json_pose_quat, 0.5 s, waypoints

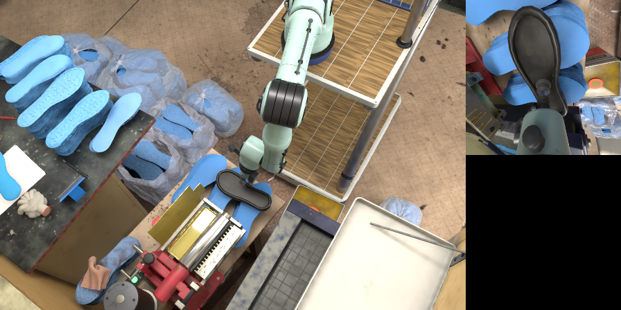R 694 -68 125, 27 -14 -95, -96 8 -28, 0. Camera 1135 333 1475, -34 -32 -88, -54 83 -10
{"arm": {"position": [0.694, -0.068, 0.125], "rotation": [0.053, -0.661, 0.734, -0.145], "gripper": 0.000}}

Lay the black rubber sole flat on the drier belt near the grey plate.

{"arm": {"position": [0.710, -0.075, 0.089], "rotation": [0.055, -0.666, 0.730, -0.145]}}
